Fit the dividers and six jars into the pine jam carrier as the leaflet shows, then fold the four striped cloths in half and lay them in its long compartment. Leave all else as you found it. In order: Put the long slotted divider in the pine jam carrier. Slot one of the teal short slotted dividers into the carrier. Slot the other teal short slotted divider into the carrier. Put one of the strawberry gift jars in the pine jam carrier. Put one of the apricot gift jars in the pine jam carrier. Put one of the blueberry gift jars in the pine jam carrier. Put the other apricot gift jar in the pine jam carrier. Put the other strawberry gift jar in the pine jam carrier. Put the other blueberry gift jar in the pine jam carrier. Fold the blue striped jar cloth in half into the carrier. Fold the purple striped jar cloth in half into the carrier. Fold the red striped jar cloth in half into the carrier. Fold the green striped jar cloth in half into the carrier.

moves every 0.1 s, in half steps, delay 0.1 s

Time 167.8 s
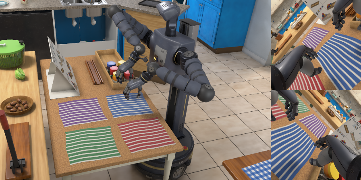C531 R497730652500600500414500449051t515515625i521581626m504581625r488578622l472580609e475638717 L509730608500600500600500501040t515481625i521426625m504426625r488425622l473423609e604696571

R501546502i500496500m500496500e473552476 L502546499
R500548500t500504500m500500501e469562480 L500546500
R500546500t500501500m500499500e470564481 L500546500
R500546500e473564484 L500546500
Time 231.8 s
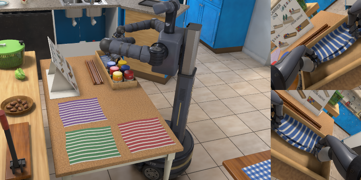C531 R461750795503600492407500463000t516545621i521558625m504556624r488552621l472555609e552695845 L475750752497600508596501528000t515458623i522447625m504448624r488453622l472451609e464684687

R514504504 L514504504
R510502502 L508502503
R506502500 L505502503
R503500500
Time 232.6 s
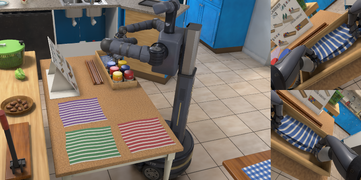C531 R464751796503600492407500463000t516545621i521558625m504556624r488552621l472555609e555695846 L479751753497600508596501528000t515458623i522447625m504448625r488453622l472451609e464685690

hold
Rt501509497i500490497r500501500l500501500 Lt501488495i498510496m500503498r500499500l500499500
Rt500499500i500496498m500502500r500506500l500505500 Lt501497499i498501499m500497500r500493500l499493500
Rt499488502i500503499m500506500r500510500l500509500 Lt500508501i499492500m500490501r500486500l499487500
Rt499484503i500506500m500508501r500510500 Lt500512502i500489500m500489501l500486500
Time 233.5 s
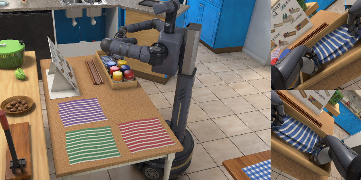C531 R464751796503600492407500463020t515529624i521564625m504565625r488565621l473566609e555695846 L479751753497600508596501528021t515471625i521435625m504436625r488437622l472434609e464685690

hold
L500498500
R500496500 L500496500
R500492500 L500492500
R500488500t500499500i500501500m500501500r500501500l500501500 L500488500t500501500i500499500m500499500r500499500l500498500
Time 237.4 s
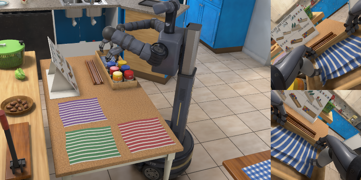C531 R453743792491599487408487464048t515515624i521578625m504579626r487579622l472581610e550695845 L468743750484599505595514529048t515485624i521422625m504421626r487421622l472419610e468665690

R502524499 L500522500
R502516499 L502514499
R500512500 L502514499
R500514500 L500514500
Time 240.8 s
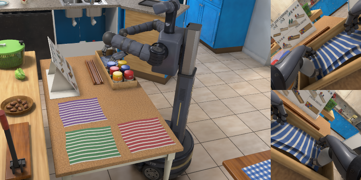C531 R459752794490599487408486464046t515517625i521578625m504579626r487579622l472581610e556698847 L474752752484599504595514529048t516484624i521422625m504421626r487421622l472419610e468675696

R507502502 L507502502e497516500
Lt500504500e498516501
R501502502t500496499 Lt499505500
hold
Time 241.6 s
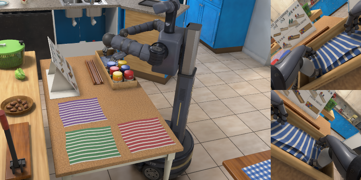C531 R460752794490599487408486464048t515515624i521578625m504579626r487579622l472581610e557698847 L475752752484599505595514529048t515485625i521422625m504421626r487421622l472419610e467678696

R500478500t500499501 L500478500
R499466498t500501501 L499468498t500499500
R499452498 L499456498t500497500
R499444498t501499500i500503500m500502500r500502500l500503500 L499446498t500499500i500497500m500498500r500497500l500498500
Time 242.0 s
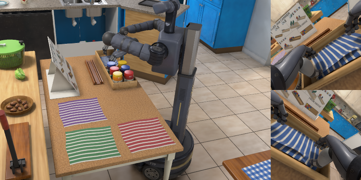C531 R460747795490599487408486464049t515514625i521578625m504579626r487579622l472581610e558696847 L475747752484599504595514529051t515488625i521422625m504421626r487421622l472419610e467675695

R499442498500500497500 L499440498500500497500e501462483
R496440498502500493500t500497500i500504500m500504500r500504500l500504500 L497442497500500494500t500503500i500496500m500496500r500496500l500496500e501458477
R493440498503500492500t500497500i500503500m500504500r500504500l500503500e480468496 L495442497503500492500t500504500i500497500m500496500r500497500l500496500e503452473
R495442497503500492500t500497500i500503500m500504500r500504500l500503500 L495442497504502489500i500497500r500497500e507444472
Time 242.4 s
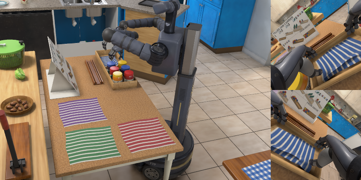C531 R460734794493599488408489463055t515512625i521582625m504582626r487582622l472585610e557692847 L474734752487599505595512529055t515488625i521418625m504418626r487417622l472415610e467668691

R496442498505500490500t500495500i500504500m500505500r500505500l501502500 L496442498502502490500t500505500i500496500m500496500r500496500l501498500e506452471
R496442498505498490500i500504500r500503500l500503499 L496444498502500490500i500496500m500496500r500496500l501497499e503466470
R494452500503498492500t500496500i500504500m500504500r500504500l500503499 L496452498503500492500t500504500i500496500m500496500r500496500l501498500e502478475
R494462500502500493500t500497500i500503500l500503499 L496462498502500493500t501503500i500497500m500497500r500497500l500496499e500484479
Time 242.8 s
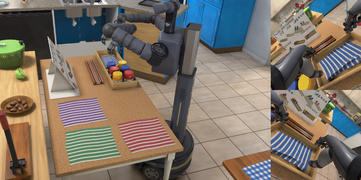C531 R459722794500600491407496463065t515507625i521587625m504587626r487587622l472589609e552686846 L474722752494600507596504528065t514493625i521413625m504413626r487413622l473412609e469658685

R496474498502500496500 L496476498e499492487
R499484498 L497484500500500497500
R500494500
hold
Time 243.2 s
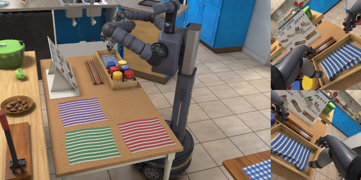C531 R459717794502600492407499462069t515505625i521589626m504589626r487589622l473591608e549683845 L473717752497600508596500528069t515495625i521411625m504411626r487411622l472408608e469656682

L500500500
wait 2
B500500505
B500500515
R499500498500500497500 B500500528
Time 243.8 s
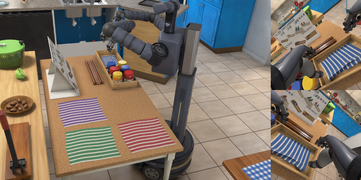C531 R458717793502600492408499462069t515505625i521589626m504589626r487589622l473591608e549683845 L473717751497600508596500529069t515495625i521411625m504411626r487411622l473408608e469656682

L499500496 B500500539
R498500494 B500500548
B500500556
B500500564
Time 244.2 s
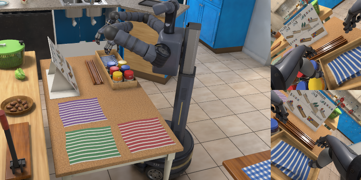C531 R448718777504600492413500451069t515505625i521589626m504589626r487589622l473591608e534683840 L468717737496600507591500541069t515495625i521411625m504411626r487411622l473408608e472656670

L500500497 B500500570
R500498497 B500500575
B500500578
B500500580
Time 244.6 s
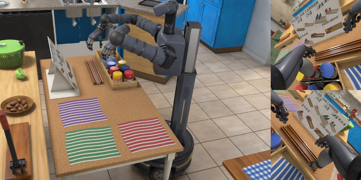C531 R437717748506600493426500433069t515505625i521589626m504589626r487589622l473591608e508682829 L465717713495600507581500559069t515495625i521411625m504411626r487411622l473408608e482656649

B500500580
B500500578
R500500500 B500500575
B500500571
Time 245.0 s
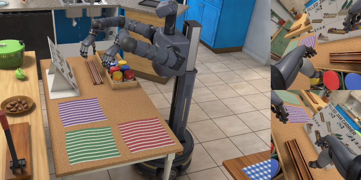C531 R431717714508600495443500418069t515505625i521589626m504589626r487589622l473591608e482682809 L467717687493600505565500576069t515495625i521411625m504411626r487411622l473408608e499656628

B500500565
B500500557
B500500548
R500500503 L500500503 B500500538
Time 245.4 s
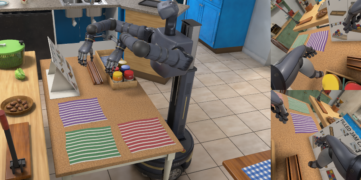C531 R433717686508600497460500408069t515505625i521589626m504589626r487589622l473591608e464682788 L473717666492600504549500587069t515495625i521411625m504411626r487411622l473408608e517656614

B500500528
R501500504498500501500 B500500517
R500500506 L500498503
hold
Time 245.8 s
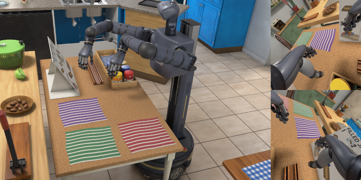C531 R435718676508600497467500406069t515505625i521589626m504589626r487589622l473591608e457683778 L477717659492600503543500590069t515495625i521411625m504411626r487411622l473408608e526656609

hold
hold
hold
R502500496500502500500t500504500i500495500m500495500r500495500l500494501 L499500493500502500500t500496500i500505500m500505500r500505500l500505501
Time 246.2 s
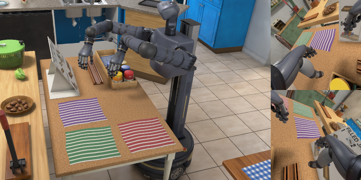C531 R435718677508600497466499406069t515505625i521589626m504589626r487589622l473591608e458683778 L477717659492600503543500590069t515495625i521411625m504411626r487411622l473408608e526656610

R502500490500506500500 L497500484500504500500
R503500482500510500500t500504500i500495500m500495500r500495500 L493502471500508500500i500505500m500505500r500505500l500505500
R502502472500514500500t500504500m500497500r500497500 L489502457500514500500t500497500
R505502461500520500500t500504500i500498500 L483504438501520502500t500499500
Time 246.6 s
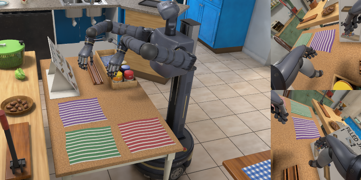C531 R435718674508600496461499408060t515509625i521583626m504584626r487584622l473585609e457682777 L475717655492600503547501588060t515492625i521417625m504416626r487416622l473415609e527656607

R507502454500526500500t500502500i500499500 L479504425501522502500t500493500i500504500m500502500r500501500
R507504451500528500500t500504500i500497500m500498500 L480504419500524500500t500499500i500501500m500501500
R506504449500528500500t500500499i499500500m500500499 L481504421500524500500t500493500i500504500m500502500
R505504451499526498500t500499500i500501500 L479504422501524502500t499501500i500498500m500499500e556516448
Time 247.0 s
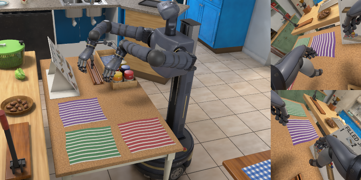C531 R436719664507600495445500417053t515513625i521581626m504582626r487583622l473585609e455681769 L471718639493600505561500579054t516488625i521419625m504418626r487417622l473415609e537660594

R506504452499526498500m500501500 L478504421501524502500i500498500m500499500e555516454
R507504451500528500500 L478504421501524502500e552518459
R507502451500528500500 L478504421501524502500
R507502451500528500500e499486442 L479504422498524501500
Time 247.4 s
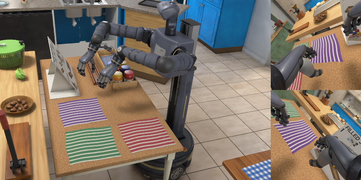C531 R437719654507600493429500430056t515511625i521582626m504582625r487583622l473585609e453679757 L466719623494600508575499567055t515488625i521418625m504417626r487417622l473415609e548663584

R506504452500526500500e502484442 L479504422498522501500
R506504452498526501500 L479504422501522502500
R506504452498528501500 L478504421501524502500
R505508451500526500500 L478508423501524502500
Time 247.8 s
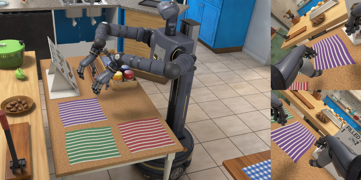C531 R439720643505599491416499445056t515511625i521582626m504582625r487583622l473585609e454676744 L462720606495599509585500553056t515488625i521418625m504417626r487417622l473415609e557668578

R500512455500524500500 L475512429498520501500
R490526461500518500500 L470526444498516501500
R478540469498514501500 L463540458500512503500
R468554475497508503500 L459554469498506504500e476526506
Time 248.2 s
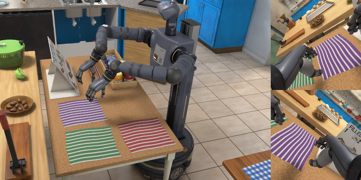C531 R438724634504599491409500459056t515511625i521582626m504582625r487583622l473585609e456677731 L456724592496599510592500540056t515488625i521418625m504417626r487417622l473415609e559674576

R463562479498504504500 L458562476498504504500e468528509
R462564481498504504500 L457564479498502504500e465532512
R463562479498504504500 L457562479498502504500e465530515
R469554482 L464552481e465530515
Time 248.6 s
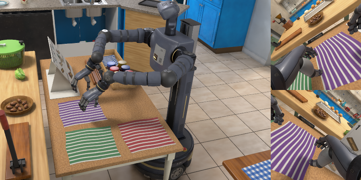C531 R429738629501599490407497463056t515511625i521582626m504582625r487583622l473585609e457684725 L447738586493599509593503538056t515488625i521418625m504417626r487417622l473415609e553680578

R475542487498502501500 L471540485497502503500e474526512
R482526492498502501500 L481526490
R490516495 L489516496500500503500
R496506498500500503500 L496506498
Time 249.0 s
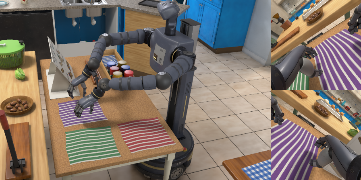C531 R424746626500599489407496465056t515511625i521582626m504582625r487583622l473585609e458689721 L441746583492599508593504536056t515488625i521418625m504417626r487417622l473415609e547686580

hold
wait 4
R500498500
hold
hold
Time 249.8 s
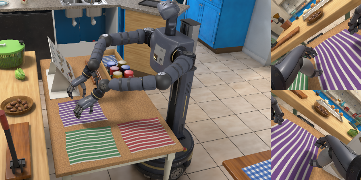C531 R424746626499599489407495464056t515511625i521582626m504582625r487583622l472585609e458690721 L441746583492599508593505536056t515488625i521418625m504417626r487417622l473415609e547686581

hold
R500504500 L497506500
R498512501500502500500 L496512501500502500500
R498522501 L496520501
R500526500 L497524500
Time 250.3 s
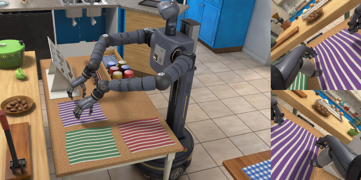C531 R424748626499599489406495465056t515511625i521582626m504582625r487583622l472585609e458690721 L440748583492599508593505536056t515488625i521418625m504417626r487417622l473415609e546687581

R500526500 L500526500
R500524500 L501526502
R500522500 L500520500
R500516500 L500516500
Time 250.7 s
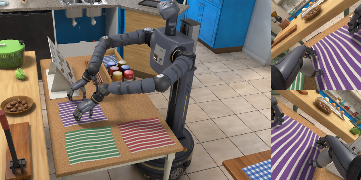C531 R424753626499599489406495465056t515511625i521582626m504582625r487583622l473585609e458694720 L440753583492599509593505536056t515488625i521418625m504417626r487417622l473415609e545690581

R500510500 L500512500
R500506500 L501508502
R500504500
R500504500 L500508500t501501500
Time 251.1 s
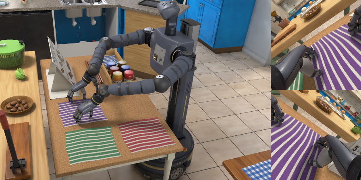C531 R424755626499599489406495465056t515511625i521582626m504582625r487583622l472585609e459695720 L440755583491599508593505536055t514488625i521418625m504417626r487417622l473415609e545691582

Re500494503
hold
hold
hold
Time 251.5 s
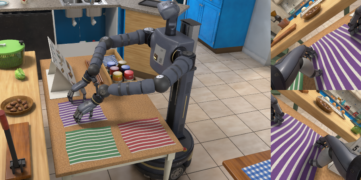C531 R424755626499599489406495465056t515512625i521582626m504582625r487583622l472585609e459694720 L440755583492599509593505536056t515488625i521418625m504417626r487417622l473415609e545691582

Rt500503500i500499500m500499500r500494500l500494500 Lt501497500i500502500m500501500r500506500l500506500
R496502498t500508500i500496500m500498500 L497506500t501493500i500504500m500503500
R495502497498500501500t500503500i500499500m500499500 Lt500498500i500501500m500501500l500505500
Rt500509499i500496500m500497500r500498500l500498500 L496506498498500501500t501491499i500503500m500503499r500503500
R493504498t500502500i500498500m500499500r500498500l500498500 L495506497t501497500i500502500m500501500l500502500
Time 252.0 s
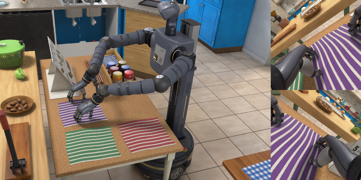C531 R424755626499599488406495465051t515514625i521580626m504581625r487577622l472579609e459695720 L440755583492599509593505536053t515488625i521420625m504419626r487423622l473421609e545691582

Rt501508499i500495500m500498500r500498500l500498500 L493506498t501490499i500505499m500503499r500502500l500502500
R493502498t500501500i500499500r500498500 L493506498t500497500i500501500m500501500
Rt500508499i500496499m500498499r500497500l500498500 L495506497500500503500t501488499i500504500m500502500r500502500l500502500
R495502497t500501500i500498500m500497500r500501500l500501500 L495504497t500499500i500501500m500503500r500499500l500499500
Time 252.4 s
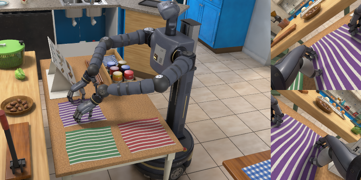C531 R423755626499599488406495465044t515518624i521576626m504579625r487575622l472577609e459695719 L439755583492599508593505536050t515488624i521424625m504422625r487425622l472423609e544692582

R496502498500500503500t500503500i500498500m500499500r500498500l500497500 L495506497t501492500i500502500m500501500r500502500l500502500
R496502498t500509499i500495500m500498500r500497500 L495506497t501483497i500507499m500504499r500503500l500503500
R496502498t500502500i500498500m500495500r500498500l500498500 L495506497t500496500i499500500m500500501r500504500l500504500
R495504497i500499500 Lt501490499i500504500m500503500r500504500l500504500
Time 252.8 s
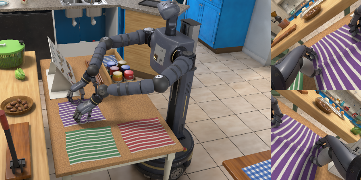C531 R422755626498599488406494465035t515524624i521572625m504576625r487572622l472574609e459695719 L438755583491599508593505536037t515479624i521429625m504425625r488428622l472426609e544692582

R495502497t500501500i500499500m500501500r500497500l500497500 L495504497498500504500t500502501i500500501r500501500l500501500
R496502498498500501500t501508499i500496499m500501500l500496500 Lt500496500i500501500m500501500r500502500l500502500
R496502498t500499500i499500500m499500500r500496500l500496500 L496506498t501486498i500505499m500503500r500502500l500502500
R494502500t500504500i500498500m500496500r500497500l500497500 L496506498t500494500i500502500m500504500r500501500l500501500
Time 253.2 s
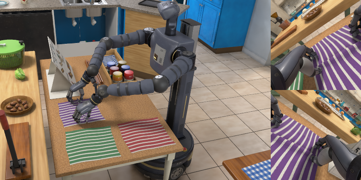C531 R422755625497599488406493465030t515526624i521569625m504574625r487569622l472571609e459695719 L437755582489599508593507535039t515482624i521430625m504427625r488431622l472429609e544692583

R496502498t500499501i500500501m500497501r500501500l500501500 L495506497t500492499i500503500m500502500r500503500l500503500
Rt500501500m501500500r500499500l500499500 Lt501484497i500508499m500504499r500504500l500504500
Rt500509498i500495499m500498499r500498500l500498500 Lt500497500i500501500m500501500r500502500l500502500
Rt499499500i500499500m500497500r500501500l500501500 Lt500493499i500503500m500503500r500503500l500503500
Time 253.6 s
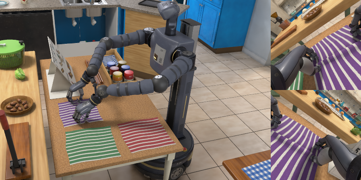C531 R421755625497599488406493465030t515525624i521569626m504572625r487568622l472570610e459695719 L437755582489599508593507536020t516470623i521437624m504431625r488435622l472433609e543692583

R497502500i500501500 Lt499507502i500494501m500500501r500496500l500496500
Lt499507501
Rt500498501i500499500r500498500l500498500 Lt499507501i500497500m500501500r500497500l500497500
R499502498500500503500t500503499i500496499m500499499r500494500l500494500 L500504500498498501500m500501500
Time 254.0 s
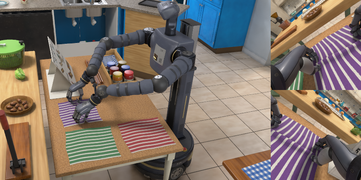C531 R421755625497599488406493465026t515527624i521569625m504569626r487569622l472571609e459695719 L436755582489599507593508536024t516471624i521432625m504432625r488431622l472429609e543692583

Rt500501501i500497500m500497500r500498500l501498500 L500504500t499504501r500504500l500504500
R499504498t500504500i500499500m500498500r500496500l501496500 L499504498t500498500i500502500m500501500r500506500l501506500
R496504498498500501500t500502500i500499500m500497500r500500499l500500499 L496506498498500501500t500499501i500503500m500503500r500503500l501503500e501496502
R495504497t500505499i500498500m500499500r500496500l500496500 L496506498500500503500t500496500i500502500m500502500r500503500l500503500e496496501
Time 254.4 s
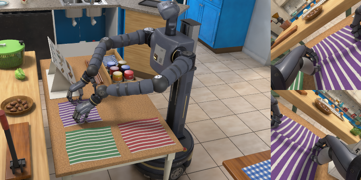C531 R421755625496599487407492465023t515527625i521565625m504566625r487564622l473566610e459695719 L436755582488599507593509536024t515472624i521434625m504433625r488436622l472434609e543692583

R493504498500502503500t501510497i500495499m500498499l500497500 L496506498t501488497i500505499m500504499r500503500l500503500
Rt500503499i500499500m500499500r500497500 L495506497498500501500t500497499i500501500m500501500r500504500l500503500
R496504498500500503500t500506498i500498499m500498499r500498500 Lt500492498i500503499m500502499l500502500
R497500497498500504500t500497501i500501500m500501500l500499500 L496504498498500504500t499504501i500501501m500502500r500499500l500499500
